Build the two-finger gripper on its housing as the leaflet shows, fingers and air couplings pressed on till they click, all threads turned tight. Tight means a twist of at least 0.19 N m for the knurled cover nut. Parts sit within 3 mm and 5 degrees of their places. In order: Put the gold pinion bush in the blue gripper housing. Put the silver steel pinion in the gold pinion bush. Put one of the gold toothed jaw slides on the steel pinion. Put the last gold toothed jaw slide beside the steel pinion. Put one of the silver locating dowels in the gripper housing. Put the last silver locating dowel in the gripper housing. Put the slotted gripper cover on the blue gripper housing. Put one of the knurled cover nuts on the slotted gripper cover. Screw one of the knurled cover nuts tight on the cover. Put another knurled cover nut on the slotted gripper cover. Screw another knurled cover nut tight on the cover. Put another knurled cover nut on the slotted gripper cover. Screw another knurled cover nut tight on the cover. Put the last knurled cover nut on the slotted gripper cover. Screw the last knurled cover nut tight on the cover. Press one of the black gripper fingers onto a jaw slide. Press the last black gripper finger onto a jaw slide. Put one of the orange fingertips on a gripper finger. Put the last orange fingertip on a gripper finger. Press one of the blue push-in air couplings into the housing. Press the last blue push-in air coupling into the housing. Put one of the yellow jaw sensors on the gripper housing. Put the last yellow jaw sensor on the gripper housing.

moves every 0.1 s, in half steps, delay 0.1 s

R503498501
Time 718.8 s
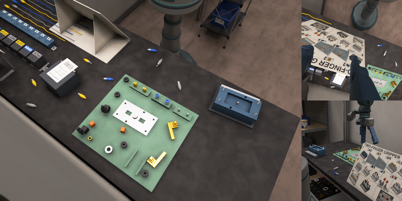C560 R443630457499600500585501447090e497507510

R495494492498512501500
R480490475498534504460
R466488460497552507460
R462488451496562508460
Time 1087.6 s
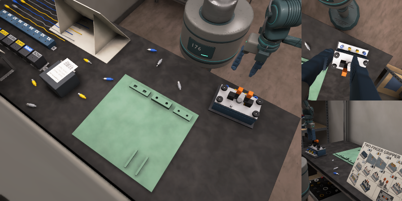C560 R591661373501600497589498454050e583533446

done
